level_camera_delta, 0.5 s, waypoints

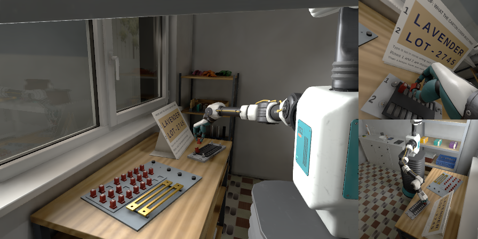R 126 445 1276, 0 100 0, -80 0 59, 5, tips 14 31 124, 16 59 126, 7 44 70, -10 41 61, -21 39 56. Base. Camera 544, 0 25 97, 100 -2 0

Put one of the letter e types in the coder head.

R502515502500500500495t500504499i500496499m500500501r500500500l500500500 B500501500
